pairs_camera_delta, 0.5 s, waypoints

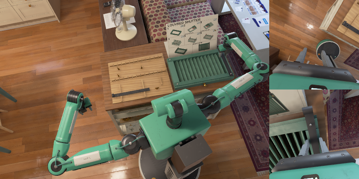R 723 -282 1703, 10 46 88, 98 -19 -1, 36. L -315 141 1359, 10 46 88, 90 -42 12, 52. Base. Camera 1504, -10 -46 -88

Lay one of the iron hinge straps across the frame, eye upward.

R: position x=-11 y=-12 z=-31 rotation rx=-0.3 ry=-0.4 rz=-0.9 grip=+3 | L: position x=+0 y=+0 z=+0 rotation rx=+0.0 ry=+0.1 rz=+0.0 | base forward=+0 left=+0 turn_left=+0.0
